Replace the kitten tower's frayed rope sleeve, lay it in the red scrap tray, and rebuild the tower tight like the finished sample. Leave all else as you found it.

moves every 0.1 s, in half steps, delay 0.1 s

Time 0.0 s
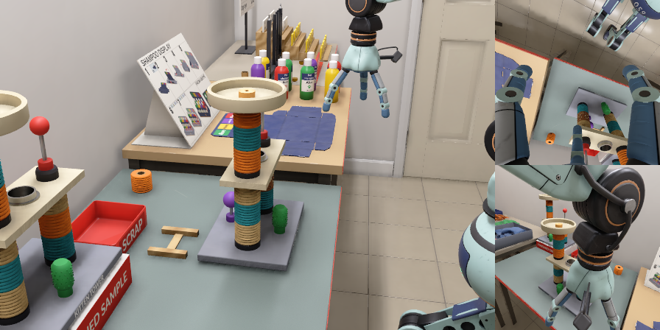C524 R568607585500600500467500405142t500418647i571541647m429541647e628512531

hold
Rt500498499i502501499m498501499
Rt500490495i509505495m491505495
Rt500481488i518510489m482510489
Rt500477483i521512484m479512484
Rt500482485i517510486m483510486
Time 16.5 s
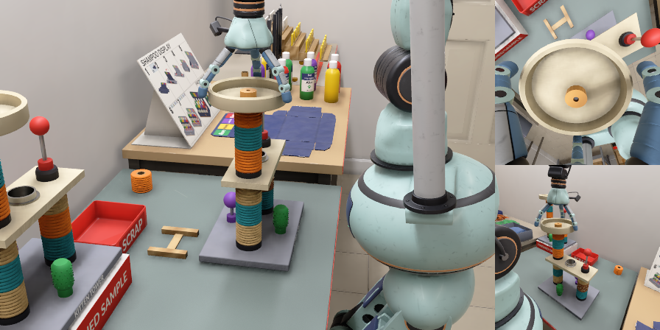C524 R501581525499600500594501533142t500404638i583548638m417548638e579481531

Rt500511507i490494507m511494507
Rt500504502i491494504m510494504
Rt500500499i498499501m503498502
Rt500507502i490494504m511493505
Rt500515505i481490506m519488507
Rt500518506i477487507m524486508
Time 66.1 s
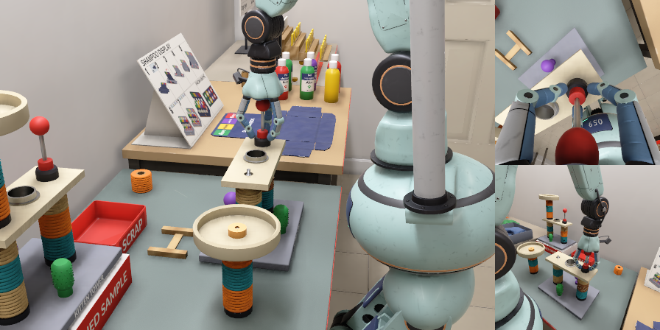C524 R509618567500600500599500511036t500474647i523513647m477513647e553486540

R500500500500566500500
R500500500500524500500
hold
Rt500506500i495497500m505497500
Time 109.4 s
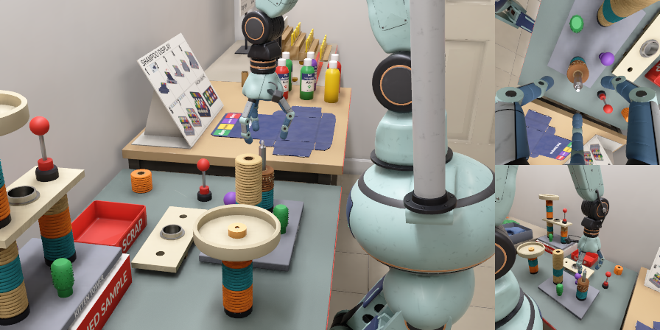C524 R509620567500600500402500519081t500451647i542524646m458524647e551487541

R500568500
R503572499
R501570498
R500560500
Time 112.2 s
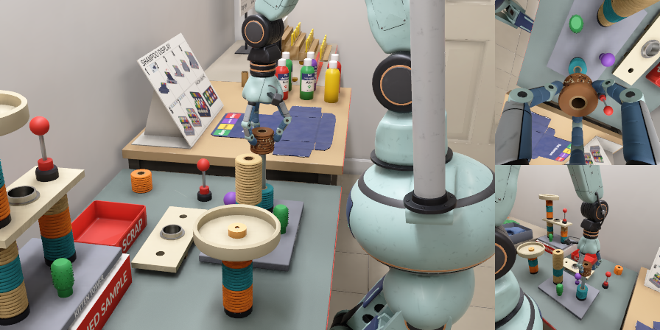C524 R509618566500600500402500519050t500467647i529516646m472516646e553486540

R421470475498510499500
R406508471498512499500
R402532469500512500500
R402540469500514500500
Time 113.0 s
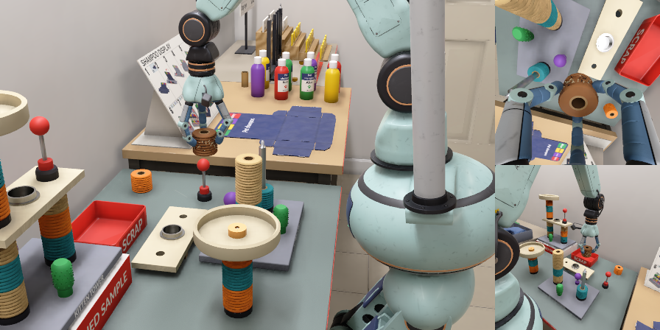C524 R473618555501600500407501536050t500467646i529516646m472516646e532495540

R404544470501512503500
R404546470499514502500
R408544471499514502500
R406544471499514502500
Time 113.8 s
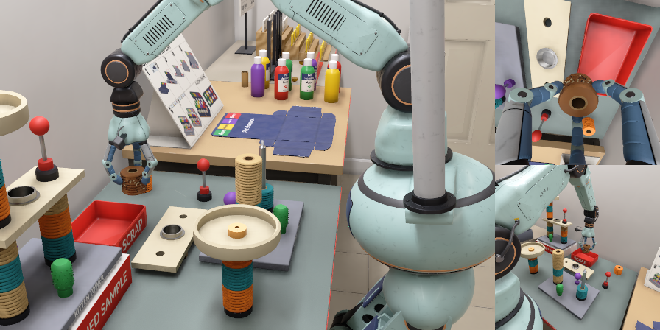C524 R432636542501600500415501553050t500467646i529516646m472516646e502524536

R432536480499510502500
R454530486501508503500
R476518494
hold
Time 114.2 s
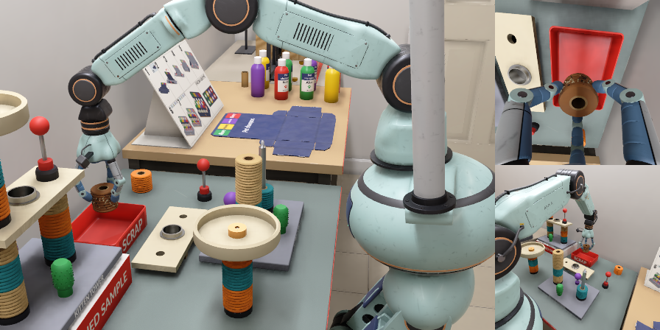C524 R417644537501600500420501560050t500467646i529516646m472516646e493541534

hold
hold
R498524499
R496548498
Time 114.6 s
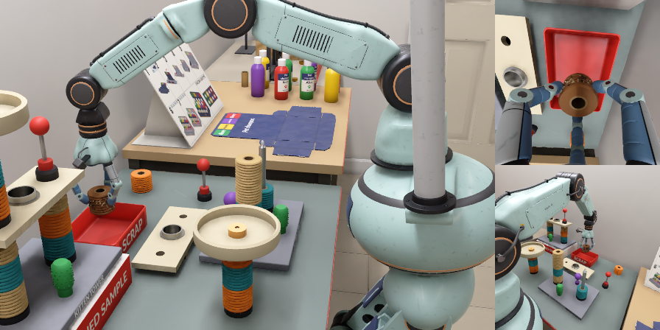C524 R416645537500600500420500560050t500467646i529516646m472516646e493542533

R496564498
R498566499
R501558498
R503546499
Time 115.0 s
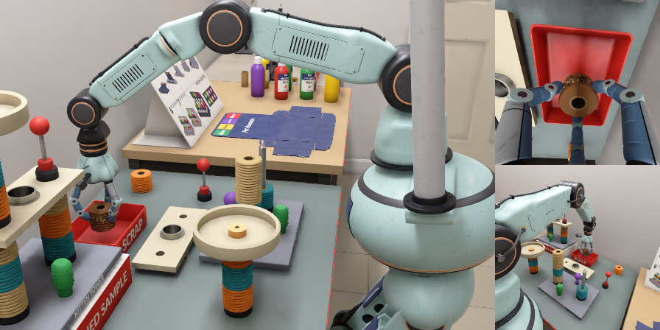C524 R415657537500600500420500560050t500467646i529516646m472516646e490551533

R500532500
R500522500
R500510500
hold
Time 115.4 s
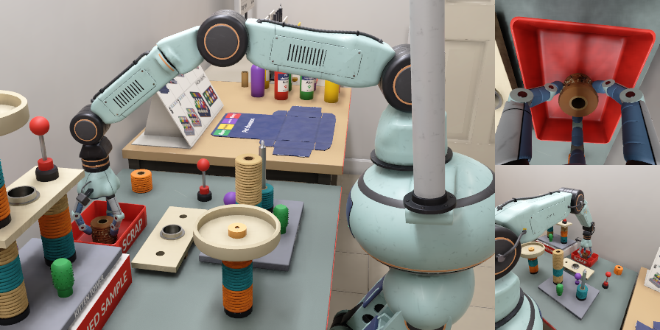C524 R415665537500600500420500560050t500467646i529516646m472516646e489556533

hold
Rt500507498i491494497m508495498
Rt500502499i497498499m503498499
Rt500499500i501501500m499501500
Rt500497500i503502500m497502500
Rt500495500i504502500m496503500
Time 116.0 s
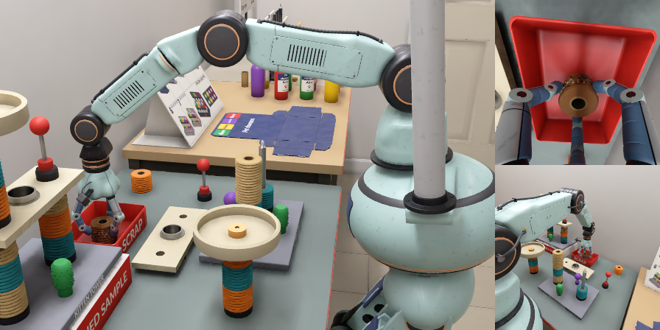C524 R416665537500600500420500560052t500466646i530517646m471517646e489556533

Rt500489500i510506500m490506500
Rt500491500i507505500m492505500
Ri505503500
Rm498501500
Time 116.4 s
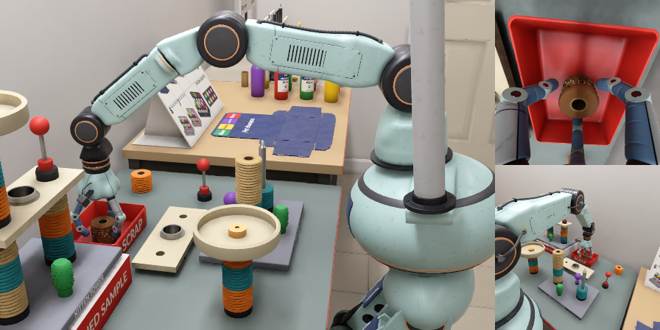C524 R416665537500600500420500560070t500457646i537521646m463521646e489556533

hold
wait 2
R500474504
R501450513t500494500i505503500m495503500
R503444541
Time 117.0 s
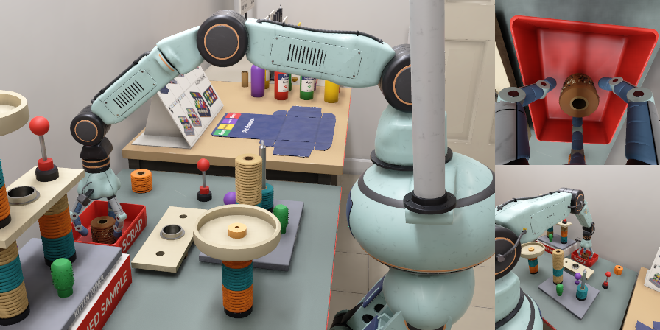C524 R416663537500600500420500560073t500455646i539522646m461522646e489555533

R509456572500500500500
R511474593499500502500
R508488603
R511494606502500501500
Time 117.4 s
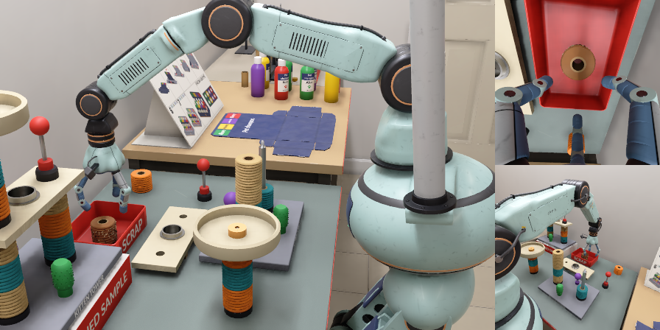C524 R417654551499600500420499560084t500449646i543525646m457525646e492548541

R511496606502500501500
R510494603501500503500
R512496604501500503500
R510494603
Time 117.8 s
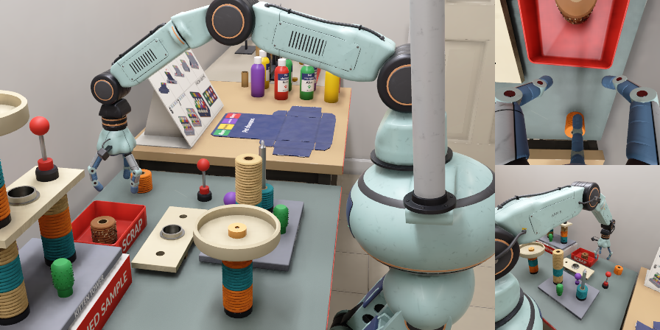C524 R419653573498600501420498560084t500449646i543525646m456525646e494549552

R510496603501500503500
R509498601
R508500594503500503500
R508512570
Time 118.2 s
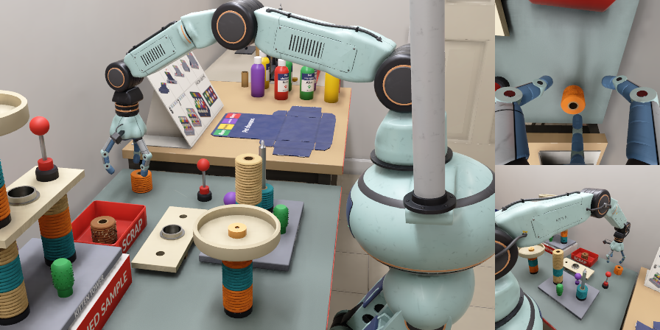C524 R421652596496600501420497560084t500449646i543525646m456525646e497555563

R506522545
R502516521
R500506504
hold
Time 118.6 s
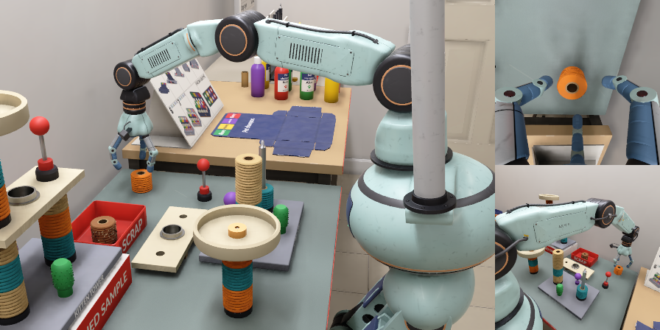C524 R423655607495600502420495560085t500449646i543525646m456525646e498562569

hold
R506522501498500495500
R514544502495500491500
R513554501497500492500
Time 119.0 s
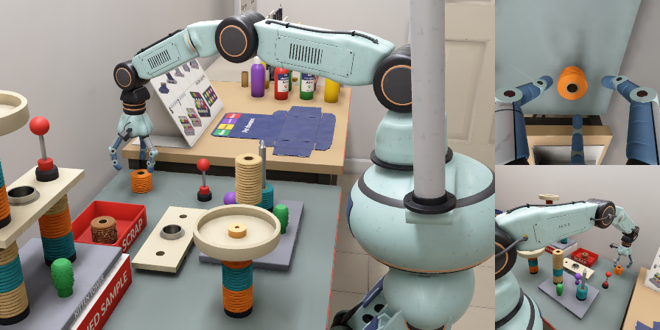C524 R423656607497600501420497560085t500449646i543525646m456525646e498564569

R505548502
R500530500
hold
hold
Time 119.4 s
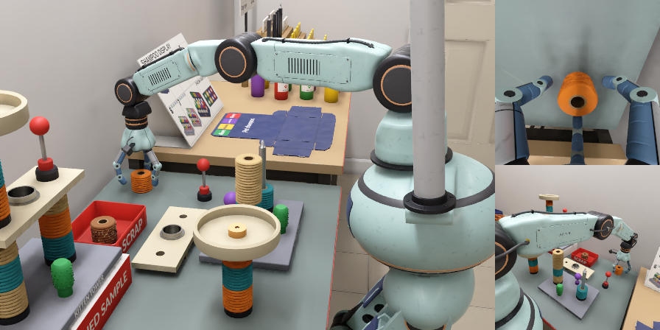C524 R425666607500600500420500560085t500449646i543525646m456525646e497575570

Rt500506500i495497500m505497500
Rt500512500i489494500m511494500
Rt500512500
Rt500512500i490494500m510494500
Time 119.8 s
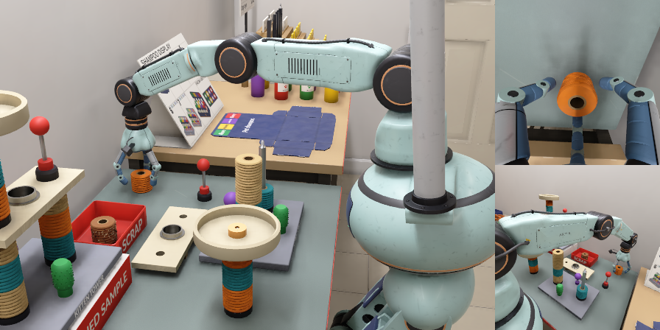C524 R425666607500600500420500560070t500457646i537521646m462522646e497574570

Rt500512500i490494500m510494500
Rt500512500i490494500m510494500
Rt500508500i493496500
Rt500502498i496498498m504497498
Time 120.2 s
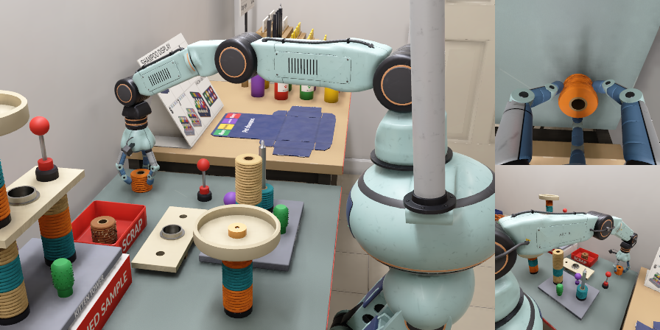C524 R425666607500600500420500560051t500468647i529517647m470517647e497574569

Rt500505497i491495496m509494496
Rt500508496i488493494m513492494
Ri488494496m512493496
Rm512494496
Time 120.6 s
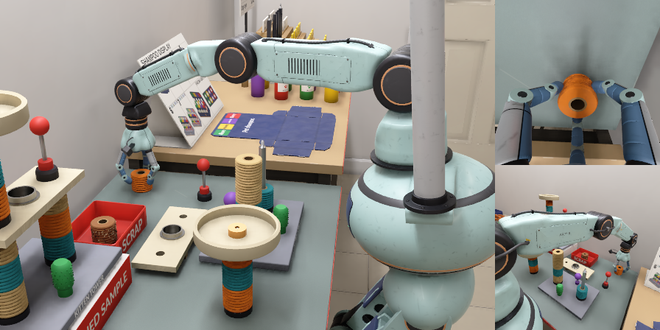C524 R425666607500600500420500560050t500467646i529516646m471516646e497574569

Ri489495497
hold
hold
R508474497
R519450491
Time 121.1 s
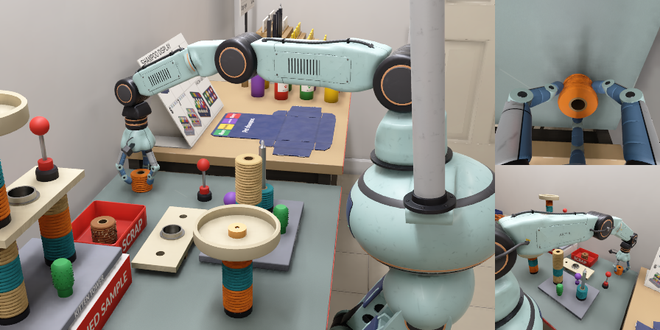C524 R425666607500600500420500560050t500468646i529516646m471517646e497574570

R537430482
R556426473
R565424468
R570424466
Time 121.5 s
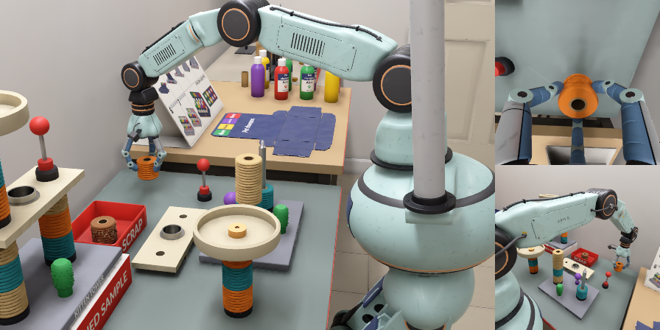C524 R432653604500600500420499560050t500468646i529516646m471517646e500550568

R570426466
R570428466
R571432464
R574434463
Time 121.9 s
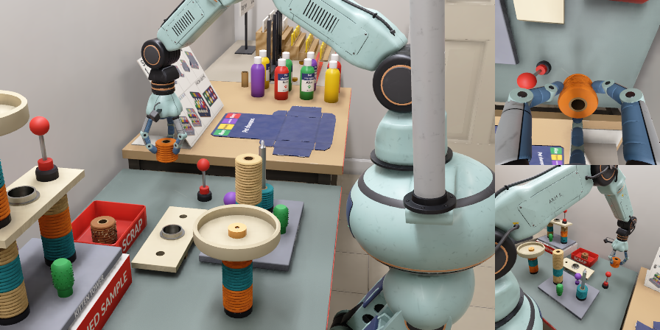C524 R448637596499600500420499560050t500468646i529516646m471517646e510524563

R580440459
R584448459
R584452459
R585452457
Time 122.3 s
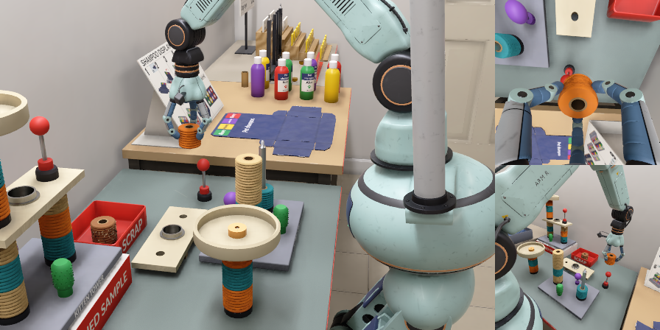C524 R465625588499600501420499560050t500468646i529516646m471517646e523506556

R585452457
R588452456
R585454457
R585458457
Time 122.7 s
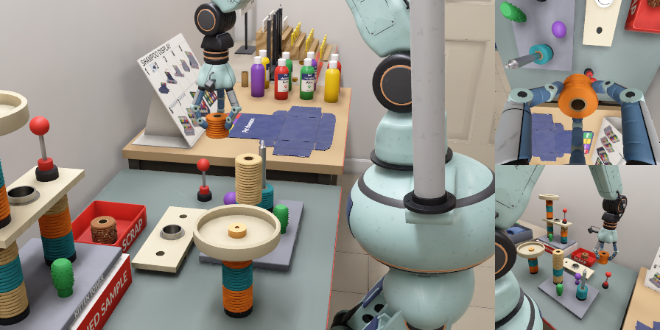C524 R484615579499600500420499560050t500468646i529516646m471517646e539493547

R587468458
R584480459
R565496468
R543510478
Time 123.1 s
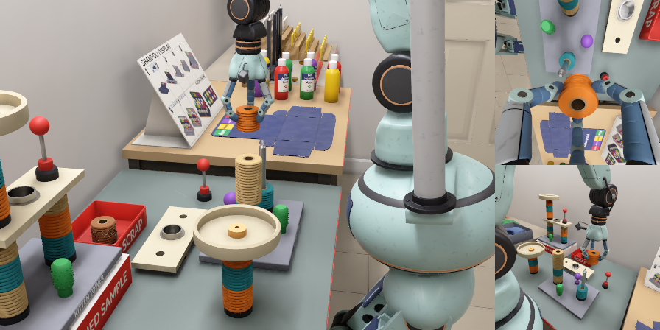C524 R503608570499600500420499560050t500468646i529516646m471517646e556485538

R520510489
R505504498
R500500500t500508498i488496496m511492496
hold
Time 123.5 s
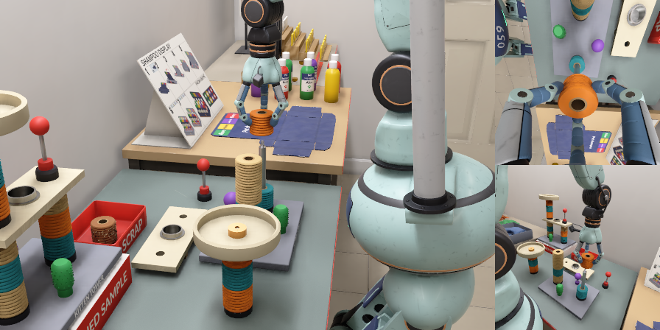C524 R508609567500600500420500560050t500468646i529516646m471517646e559484536

R500502500
R501516498
R502532496
R502540496i490495497m513494496
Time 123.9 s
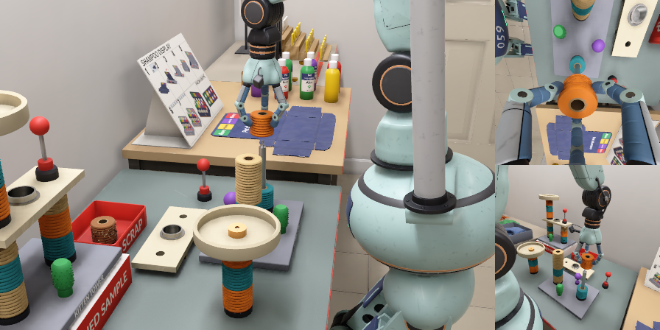C524 R509611566500600500420500560050t500468646i528517646m470516646e558484537

R503544499
R502548501
R500554500
R500560500
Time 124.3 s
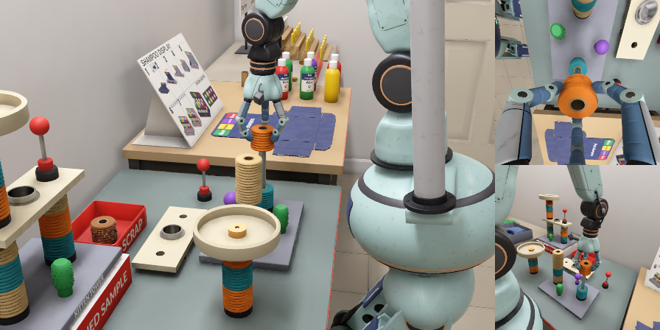C524 R509620566500600500420500560050t500468646i528516646m471516646e551487541

R500566500
R500568500
R500564500
R500552500
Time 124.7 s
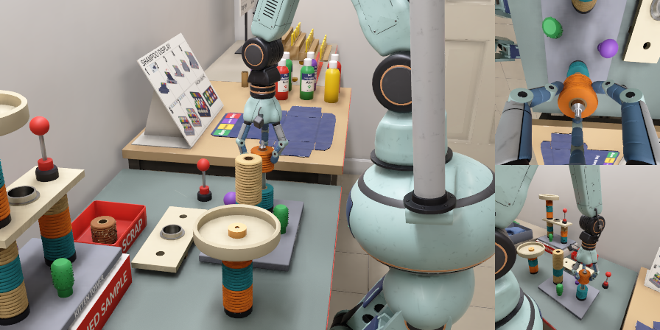C524 R509635566500600500420500560050t500468646i528516646m471516646e539493547

R500542500
R500530500
R500522500
R502510501
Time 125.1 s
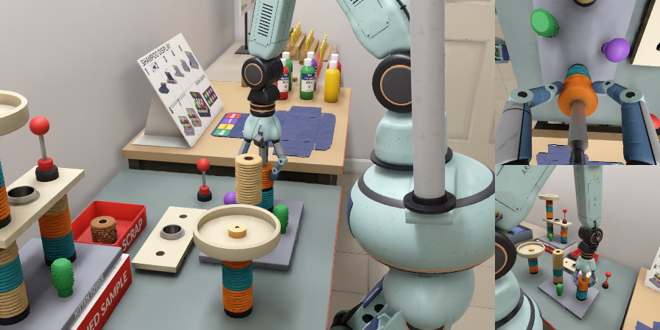C524 R509644566500600500420500560050t500468646i528516646m471516646e531499552

hold
R501500498
hold
R500500500t500506499i492496498m510495497
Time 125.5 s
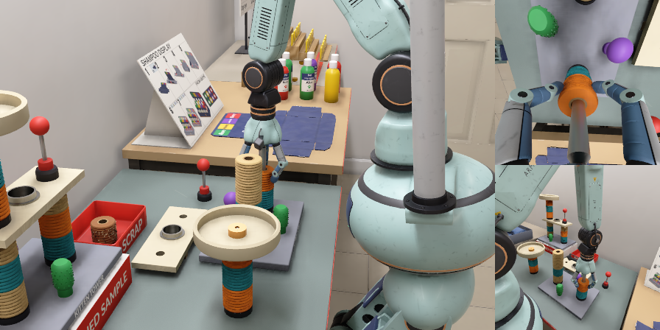C524 R509646566500600500420500560050t500468646i528516646m471517646e530500553

Rt500502499i497499499m503498499
Rt500499500i501501500m499501500
Rt500497500i503502500m497502500
Rt500495500i504503500m496502500
Rt500484500i513508500m487508500
Rt500486500i511506500m489506500
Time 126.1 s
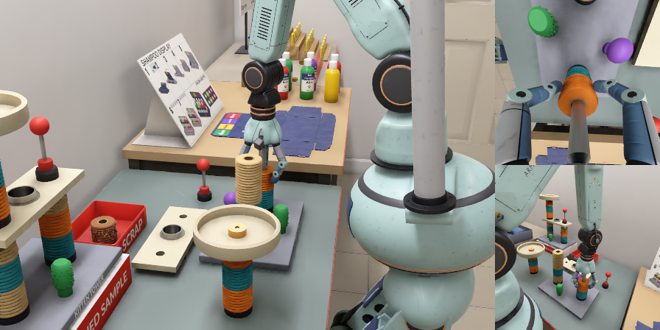C524 R509646566500600500420500560056t500465646i531518646m468518646e530500553

Rm492505500
Rt500497500
hold
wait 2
R500472500
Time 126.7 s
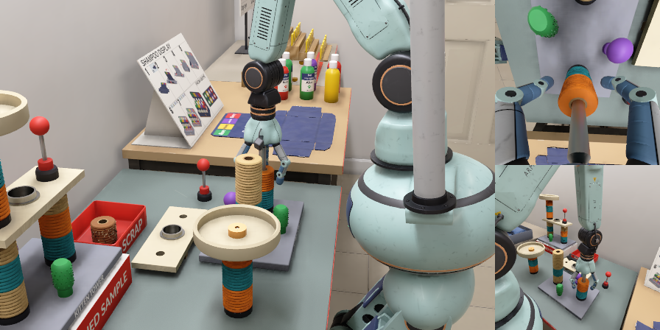C524 R509646566500600500420500560081t500451646i542524646m458524646e530500553

R500442500
R500416500
R499402497
R497396488
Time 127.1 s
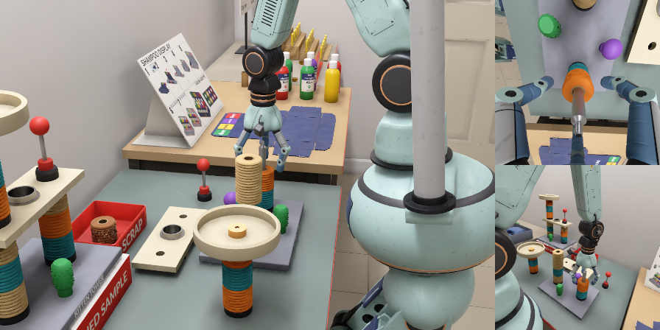C524 R509635566500600500420500560081t500451646i542524646m458524646e539493547

R493404473
R486426443
R481448415
R477468400
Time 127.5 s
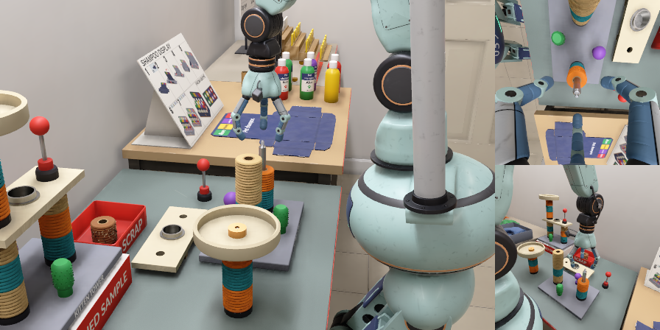C524 R507615560500600500420500560081t500451646i542524646m458525646e556484536

R477480395
R477488395
R479494401
R483502420
